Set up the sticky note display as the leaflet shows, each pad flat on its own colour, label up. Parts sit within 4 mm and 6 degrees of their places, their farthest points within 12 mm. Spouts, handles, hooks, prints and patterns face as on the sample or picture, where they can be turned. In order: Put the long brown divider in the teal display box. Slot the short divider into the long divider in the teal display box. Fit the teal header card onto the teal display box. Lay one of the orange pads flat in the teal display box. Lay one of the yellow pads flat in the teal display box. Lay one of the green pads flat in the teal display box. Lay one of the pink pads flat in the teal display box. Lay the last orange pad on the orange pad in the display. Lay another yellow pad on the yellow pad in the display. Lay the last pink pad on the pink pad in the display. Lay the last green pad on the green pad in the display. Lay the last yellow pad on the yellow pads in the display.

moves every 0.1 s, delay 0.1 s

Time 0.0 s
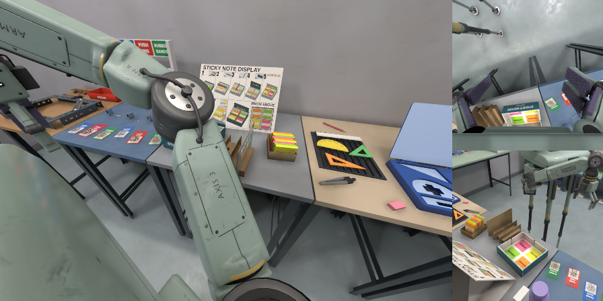C540 R402548317500600500419500559120e482529310

hold
R500498500
R500494500e500494500
R500492500e500491500
Re501495501
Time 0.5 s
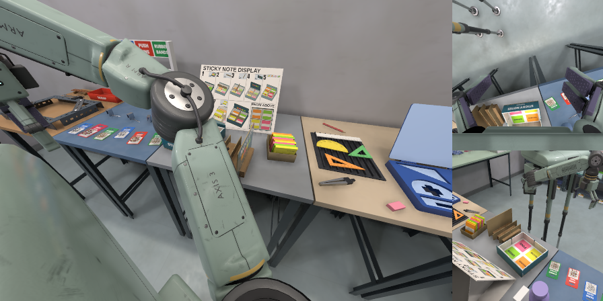C540 R402548317500600500419500559120e482529310

hold
R500500500
hold
hold
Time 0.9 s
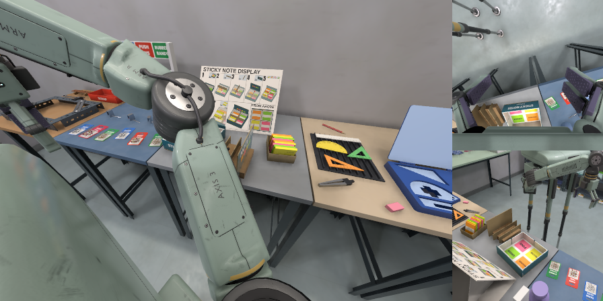C540 R402548317500600500419500559120e482529310

hold
B506504500
B518511500
B531519500
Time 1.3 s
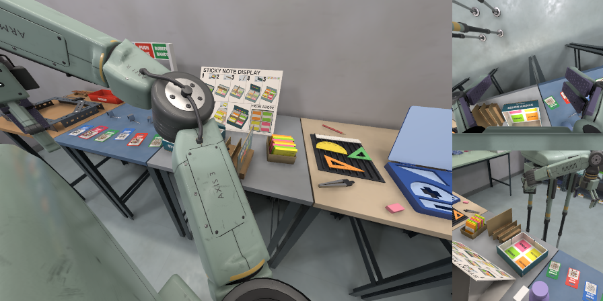C540 R402548317500600500419500559120e482529310

B540524500
B543526501
B540524501
B530518500
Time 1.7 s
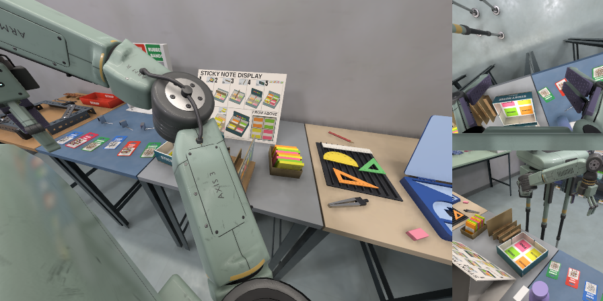C540 R402548316500600500419500559120e482529307

B516510500
hold
hold
hold
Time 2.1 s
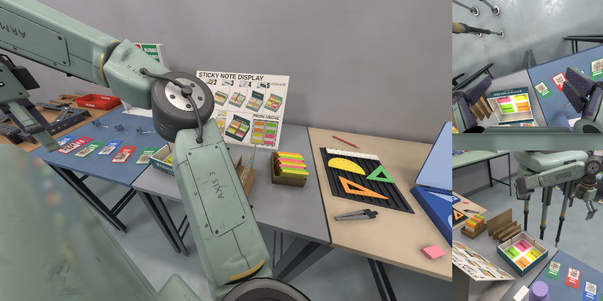C540 R402548317500600500419500559120e482529310

hold
hold
hold
R510502501501509500460
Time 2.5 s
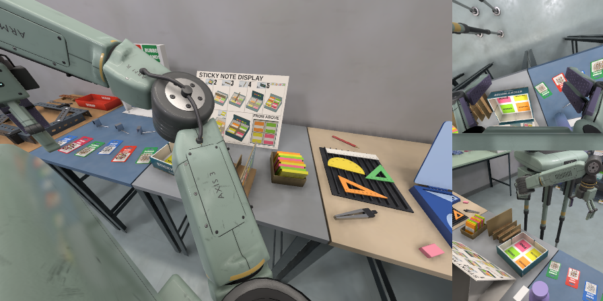C540 R402548316500600500419500559120e482529310

R523504502502519499460e525498508
R540505504504532499460e540499512
R552507505505543500460e553499512
R559509506506549500460e559498508
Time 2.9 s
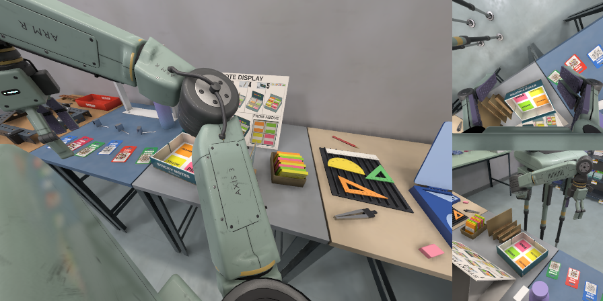C540 R415550318501600504445497584103e492528313

R561509505506551501460e559497502
R560509505506549502460e558498497
R561509506507550502460e558499492
R561509506507551503460e558498487
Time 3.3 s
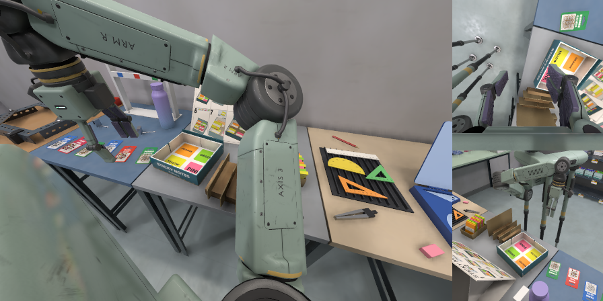C540 R441554320505599512518487597066e519527315

R559508505508549505468e557498481
R561509505509549506500e558498474
R560509505509548506500e555498469
R559508506509549507500e552498463
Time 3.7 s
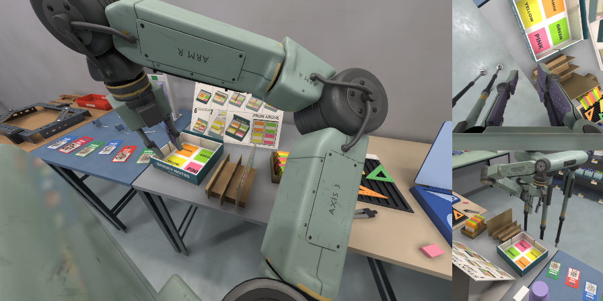C540 R468558322509598520580481556030e545527306

R559508506510548508500e550499458
R560509505511548509500e548502454
R557509505511546510500e543505453
R544506504508535508500e530505463
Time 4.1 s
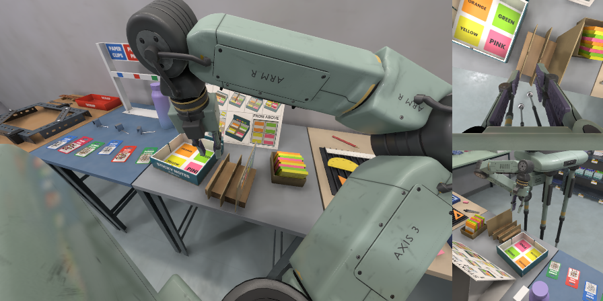C540 R494563325513595528598491485030e568527288

R528503503505523505500e518503476
R513502502503511502500
R504501501501504500500
hold
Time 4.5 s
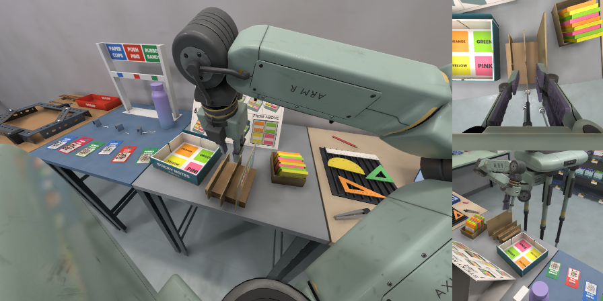C540 R504564326515594531590500456030e577529276

hold
R500511503496499502500
R500524508491498504500
R500539515484496507500
